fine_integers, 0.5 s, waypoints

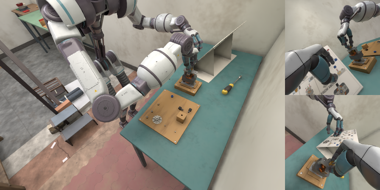R 569 187 968, 21 2 -98, 0 100 2, 5, tips 22 40 153, 24 77 154, 9 56 79. L 498 394 958, 53 -31 -79, -67 41 -61, 40, tips 21 -28 153, 30 -89 155, 6 -89 154. Base. Camera 802 -479 1524, -48 45 -76, 78 62 -12
56902,18661,96795,21,29313,364,536,2197,4040,15259,2395,7656,15440,873,5575,7888,49820,39375,95821,-13220,23518,-8006,4048,2148,-2778,15322,2962,-8854,15467,597,-8878,15431,0,0,0

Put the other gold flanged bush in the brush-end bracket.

56831,18677,96659,21,29311,372,431,2245,3983,15260,2394,7662,15441,874,5577,7878,49821,39359,95819,-13220,23517,-8007,4087,2161,-2741,15328,2959,-8845,15429,550,-8866,15439,-1,-1,0
